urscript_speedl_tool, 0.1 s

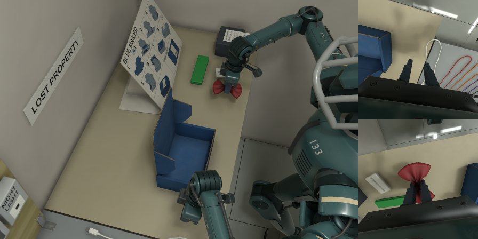R 183 1053 930, -10 99 2, -20 0 -98, 13. L 22 1012 420, -20 98 5, -25 0 -97, 30. Base. Camera 1150, 0 80 60, 100 0 0

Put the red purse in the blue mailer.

speedl(in_tool([-0.044, 0.220, -0.029, -0.02, -0.08, 0.04]), a=5) # right
rq_move(241) # right
speedl(in_tool([0.000, 0.000, 0.000, 0.00, 0.00, 0.00]), a=5) # left
rq_move(185) # left
set_base([0.000, 0.000, 0.00])
